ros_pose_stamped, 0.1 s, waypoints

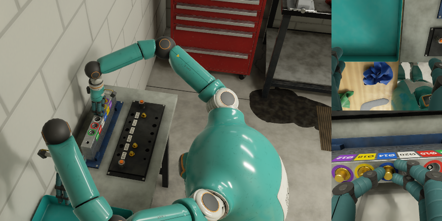R 591 -212 116, 0 3 -100, -6 100 3, 9, tips 0 -11 145, 12 19 147, -12 13 145. L 469 257 335, 0 0 -100, 0 -100 0, 126, tips 0 75 145, 12 -74 147, -12 -74 147. Base. Camera 42 757 1305, 17 -65 -74, -97 -24 -1
right_pose: {position: {x: 0.5912, y: -0.2119, z: 0.1158}, orientation: {x: -0.029, y: 0.999, z: 0.013, w: 0.002}}
right_gripper: {position: 0.0094}
right_thumb: {thumb_x: 0.0000, thumb_y: -0.0105, thumb_z: 0.1446}
right_index: {index_x: 0.0115, index_y: 0.0186, index_z: 0.1465}
right_middle: {middle_x: -0.0115, middle_y: 0.0133, middle_z: 0.1452}
left_pose: {position: {x: 0.4690, y: 0.2569, z: 0.3346}, orientation: {x: 1.000, y: 0.000, z: 0.000, w: 0.001}}
left_gripper: {position: 0.1261}
left_thumb: {thumb_x: 0.0000, thumb_y: 0.0751, thumb_z: 0.1454}
left_index: {index_x: 0.0115, index_y: -0.0741, index_z: 0.1465}
left_middle: {middle_x: -0.0115, middle_y: -0.0741, middle_z: 0.1465}
base: {forward: 0.0000, left: 0.0000, turn_left: 0.000}

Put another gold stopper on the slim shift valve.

right_pose: {position: {x: 0.5911, y: -0.2120, z: 0.1161}, orientation: {x: -0.028, y: 1.000, z: 0.011, w: -0.002}}
right_gripper: {position: 0.0000}
right_thumb: {thumb_x: 0.0000, thumb_y: -0.0064, thumb_z: 0.1428}
right_index: {index_x: 0.0115, index_y: 0.0189, index_z: 0.1463}
right_middle: {middle_x: -0.0115, middle_y: 0.0068, middle_z: 0.1421}
left_pose: {position: {x: 0.4688, y: 0.2569, z: 0.3347}, orientation: {x: 1.000, y: 0.000, z: 0.000, w: 0.000}}
base: {forward: -0.0009, left: -0.0001, turn_left: 0.000}
